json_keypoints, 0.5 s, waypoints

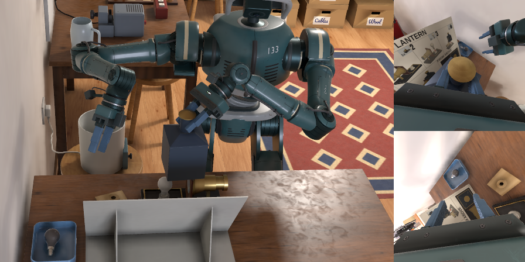R 468 -459 251, 47 -28 -83, -79 28 -55, 64. L 442 -217 329, 46 -69 -56, -83 -56 2, 35. Base. Camera 1919 -302 1314, -82 7 -56, 3 100 8
{"right": {"points": [410.8, -424.4, 350.8, 500.8, -470.3, 273.7, 434.6, -446.8, 228.0]}, "left": {"points": [386.7, -134.5, 396.9, 418.6, -232.8, 330.0, 464.4, -201.6, 328.9]}, "base": [0.0, 0.0, 0.000]}

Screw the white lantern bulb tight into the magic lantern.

{"right": {"points": [401.7, -462.0, 343.9, 499.7, -520.1, 287.4, 443.5, -498.0, 229.4]}, "left": {"points": [380.6, -179.8, 385.3, 418.9, -271.8, 317.9, 436.5, -262.0, 317.5]}, "base": [0.0, 0.1, 0.000]}
